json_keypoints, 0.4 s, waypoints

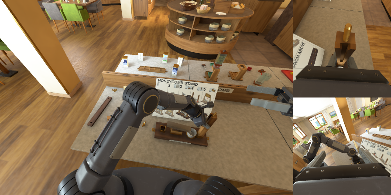R 337 -326 1302, 43 88 -21, 83 -48 -31, 110. L 421 -327 962, -8 -70 -71, -99 11 0, 30. Base. Camera 50 3 1585, 66 4 -75, 6 -100 0
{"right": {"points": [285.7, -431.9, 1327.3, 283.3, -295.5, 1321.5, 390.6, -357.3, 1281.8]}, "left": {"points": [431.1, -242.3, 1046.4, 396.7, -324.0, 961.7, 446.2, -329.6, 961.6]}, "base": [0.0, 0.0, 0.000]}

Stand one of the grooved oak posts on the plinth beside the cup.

{"right": {"points": [286.2, -432.2, 1327.2, 283.8, -295.9, 1321.4, 391.1, -357.6, 1281.7]}, "left": {"points": [431.0, -242.2, 1024.6, 411.2, -324.8, 939.2, 431.5, -327.1, 939.2]}}
